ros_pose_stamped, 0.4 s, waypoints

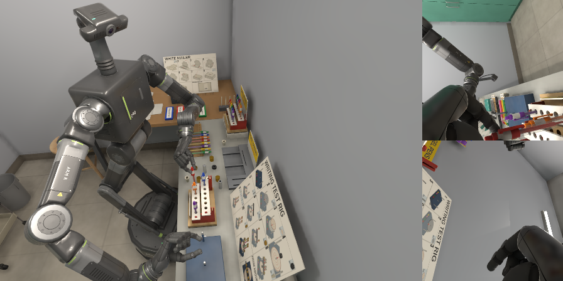R 458 -430 234, 97 21 16, -26 87 42, 9, tips 15 30 124, 16 64 125, 6 44 74, -10 41 66, -21 39 60. L 334 -122 211, 65 -40 -65, 51 86 -2, 1, tips 16 -35 124, 16 -58 126, 6 -45 63, -10 -43 56, -22 -41 51. Base. Camera 599 -689 928, -21 71 -67, 97 25 -4
right_pose: {position: {x: 0.4581, y: -0.4303, z: 0.2344}, orientation: {x: 0.074, y: 0.643, z: 0.243, w: 0.722}}
right_gripper: {position: 0.0094}
right_thumb: {thumb_x: 0.0152, thumb_y: 0.0297, thumb_z: 0.1244}
right_index: {index_x: 0.0156, index_y: 0.0644, index_z: 0.1253}
right_middle: {middle_x: 0.0063, middle_y: 0.0438, middle_z: 0.0738}
right_ring: {ring_x: -0.0098, ring_y: 0.0405, ring_z: 0.0657}
right_little: {little_x: -0.0210, little_y: 0.0387, little_z: 0.0598}
left_pose: {position: {x: 0.3337, y: -0.1222, z: 0.2109}, orientation: {x: 0.234, y: 0.878, z: -0.119, w: 0.401}}
left_gripper: {position: 0.0012}
left_thumb: {thumb_x: 0.0159, thumb_y: -0.0353, thumb_z: 0.1241}
left_index: {index_x: 0.0163, index_y: -0.0580, index_z: 0.1260}
left_middle: {middle_x: 0.0064, middle_y: -0.0449, middle_z: 0.0628}
left_ring: {ring_x: -0.0103, ring_y: -0.0428, ring_z: 0.0558}
left_little: {little_x: -0.0217, little_y: -0.0414, little_z: 0.0510}
base: {forward: 0.0000, left: 0.0000, turn_left: 0.000}

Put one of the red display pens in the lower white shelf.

right_pose: {position: {x: 0.4582, y: -0.4302, z: 0.2345}, orientation: {x: 0.074, y: 0.643, z: 0.243, w: 0.723}}
right_gripper: {position: 0.0096}
right_thumb: {thumb_x: 0.0149, thumb_y: 0.0297, thumb_z: 0.1245}
right_index: {index_x: 0.0151, index_y: 0.0646, index_z: 0.1252}
right_middle: {middle_x: 0.0061, middle_y: 0.0439, middle_z: 0.0735}
right_ring: {ring_x: -0.0098, ring_y: 0.0406, ring_z: 0.0655}
right_little: {little_x: -0.0207, little_y: 0.0386, little_z: 0.0599}
left_pose: {position: {x: 0.3338, y: -0.1210, z: 0.2102}, orientation: {x: 0.246, y: 0.876, z: -0.122, w: 0.396}}
left_gripper: {position: 0.0000}
left_thumb: {thumb_x: 0.0171, thumb_y: -0.0465, thumb_z: 0.1207}
left_index: {index_x: 0.0179, index_y: -0.0463, index_z: 0.1221}
left_middle: {middle_x: 0.0063, middle_y: -0.0450, middle_z: 0.0628}
left_ring: {ring_x: -0.0104, ring_y: -0.0431, ring_z: 0.0554}
left_little: {little_x: -0.0210, little_y: -0.0408, little_z: 0.0517}
base: {forward: -0.0002, left: -0.0001, turn_left: 0.000}
